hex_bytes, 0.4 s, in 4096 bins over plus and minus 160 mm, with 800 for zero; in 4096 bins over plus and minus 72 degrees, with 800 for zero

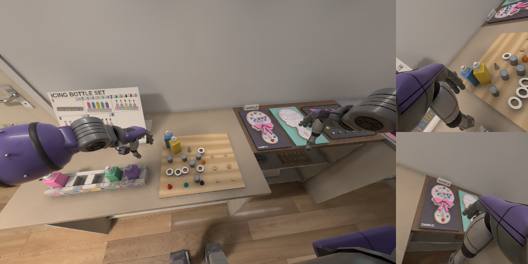R 394 368 313, 0 100 0, 34 0 94, 96, tips 15 -12 123, 21 106 124, 4 106 125, -13 107 122. L -220 448 308, 0 100 -1, -32 -1 -95, 58, tips 15 -10 125, 24 -83 126, 6 -83 126, -10 -41 66. Base. Camera 1430, 0 75 66, 100 0 0

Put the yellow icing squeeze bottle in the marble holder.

800800800800800800000800800800800800800800800800800800800A3D3CC7A97FB7F4A9C650800800800800800800800800800800800800800800800
